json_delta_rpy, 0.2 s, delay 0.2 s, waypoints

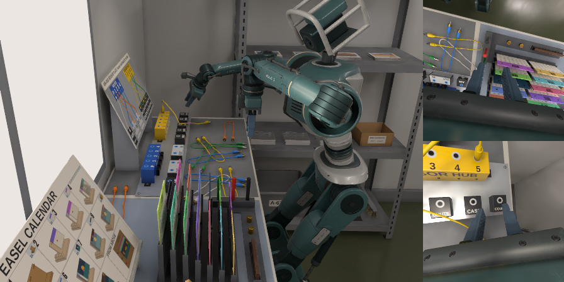R 556 -517 125, 46 -32 -83, 12 -90 41, 32. L 309 254 300, 0 0 -100, 0 100 0, 32. Base. Camera 427 1469 807, 0 -91 -41, -100 -1 2

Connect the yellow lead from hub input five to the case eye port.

{"right": {"position": {"x": -69.9, "y": -10.7, "z": -20.0}, "rotation": {"roll": -4.6, "pitch": 28.5, "yaw": 11.0}}, "left": {"position": {"x": 0.1, "y": -0.7, "z": 0.3}, "rotation": {"roll": -0.2, "pitch": 0.2, "yaw": 0.0}}, "base": {"forward": -0.5, "left": 0.2, "turn_left": 0.0}}
